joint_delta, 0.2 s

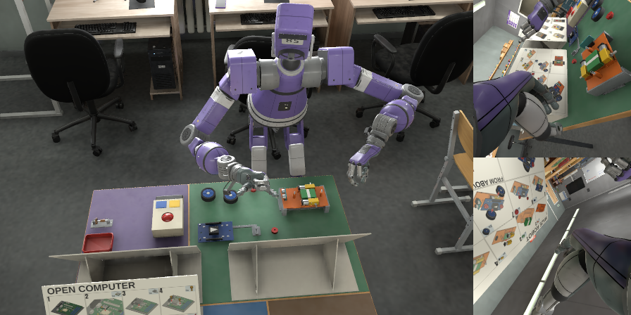R joints 45 41 -20 109 -49 5 -10, 617 -187 268, 90 -9 43, 11 99 -4, 72, tips 15 -12 123, 15 105 124, 6 44 74, -10 40 67. L joints 56 69 -28 126 73 -49 -28, 490 200 151, 49 1 -87, -37 91 -19, 23, tips 15 -28 124, 24 -66 126, 6 -66 125, -10 -40 66. Torso joints 431. Base. Camera 1549 -325 1363, -71 5 -70, 8 100 -1

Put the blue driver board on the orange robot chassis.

R605547342486651328635499t500500500i500500501m500500500r500500500 L499500500500501501499501t500500500i500500500m499501500r500500499
